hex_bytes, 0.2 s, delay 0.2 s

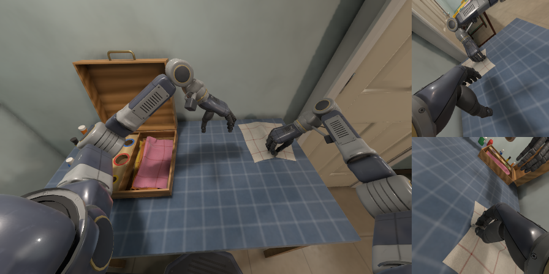R 305 508 402, -2 100 0, -100 -2 -5, 0, tips 16 43 123, 21 56 125, 4 55 124, -13 52 122, -28 54 109. L 41 370 398, 0 100 0, -100 0 -9, 83, tips 15 2 124, 21 -96 126, 4 -96 125, -13 -96 122, -27 -93 108. Base. Head 14 46. Camera 533, 0 72 69, 100 0 0

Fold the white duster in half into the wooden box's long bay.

8B080B7B1800800800FFF8008008008008008008008008008008008007FF7F480080B7AC81E800800800232800800800800800800800800800800800800800800800800800800800800
